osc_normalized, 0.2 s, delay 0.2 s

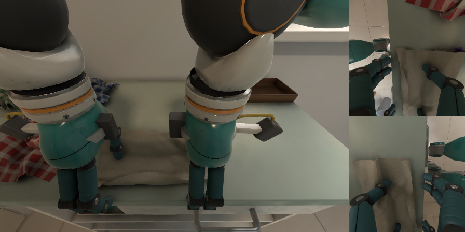R 300 -40 817, -2 1 -100, -100 2 2, 65, tips 0 -41 145, 12 41 147, -12 41 147. L 296 115 818, -4 1 -100, 100 -1 -4, 65, tips 0 41 145, 12 -40 147, -12 -41 147. Base. Head 0 42. Camera 192 0 1050, 74 0 -67, 0 -100 0

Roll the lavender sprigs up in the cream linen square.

[0.009, 0.002, 0.078, 0.001, -0.017, 0.001, -0.03, 0.000, -0.009, -0.001, 0.000, 0.000, 0.000, 0.000, 0.000, 0.000, 0.010, 0.000, 0.076, 0.001, -0.015, 0.000, -0.05, 0.000, 0.009, 0.002, 0.000, -0.007, 0.000, 0.000, 0.000, 0.000, 0.000, 0.000, 0.000, 0.000, 0.000]
